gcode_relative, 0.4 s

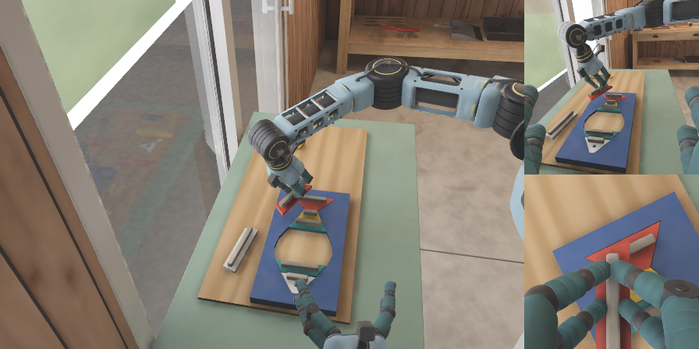R 503 -355 107, -30 -32 -90, -73 69 0, 0, tips 19 -7 130, 19 6 130, -19 13 131, -19 -11 131. L 489 84 276, -8 -99 -7, -99 9 -8, 112, tips 19 66 131, 19 -66 131, -19 -66 131, -19 66 131. Base. Camera 612 470 866, -3 -76 -65, -100 8 -5

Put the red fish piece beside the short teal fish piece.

T1 G91 G1 X-12.6 Y44.8 Z-0.6 A-0.1 B0.0 C-28.5 S0.1
T2 G91 G1 X-0.1 Y0.3 Z0.0
